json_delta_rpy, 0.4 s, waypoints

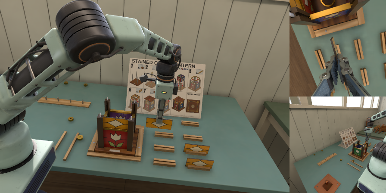R 289 -454 161, 0 -1 -100, 100 0 0, 3. Base. Camera -375 -400 657, 86 2 -51, 7 -99 8

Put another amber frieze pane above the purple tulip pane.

{"arm": {"position": {"x": 22.5, "y": 124.3, "z": 82.3}, "rotation": {"roll": 0.4, "pitch": -0.1, "yaw": 0.4}, "grip": 0.00}, "base": {"forward": 0.0, "left": -0.1, "turn_left": 0.0}}
